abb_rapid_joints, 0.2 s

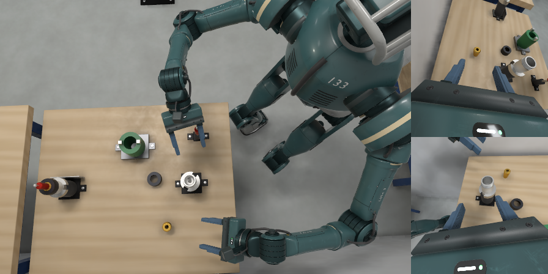R joints 49 37 -39 110 -102 72 -21, 491 -59 178, 28 72 -64, 95 -30 7, 70. L joints 44 39 -31 97 -115 63 -8, 601 171 147, 58 -54 -60, -65 -76 6, 64. Torso joints 368. Base. Camera 548 103 999, -13 -19 -97, -81 59 0
T_ROB_R: MoveAbsJ [49.3,36.5,-38.9,109.7,-101.6,71.7,-21.3], vmax, fine, tool0;
T_ROB_R: g_MoveTo 69.7;
T_ROB_L: MoveAbsJ [43.8,38.5,-30.9,96.6,-114.6,63.3,-7.6], vmax, fine, tool0;
T_ROB_L: g_MoveTo 63.6;
Set_torso [368.0];
Set_base [0.0,0.0,0.0];

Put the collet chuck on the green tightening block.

T_ROB_R: MoveAbsJ [51.1,30.2,-42.4,102.0,-106.4,69.7,-18.2], vmax, fine, tool0;
T_ROB_L: MoveAbsJ [45.0,32.1,-34.6,87.1,-118.6,57.8,-12.2], vmax, fine, tool0;
T_ROB_L: g_MoveTo 57.6;
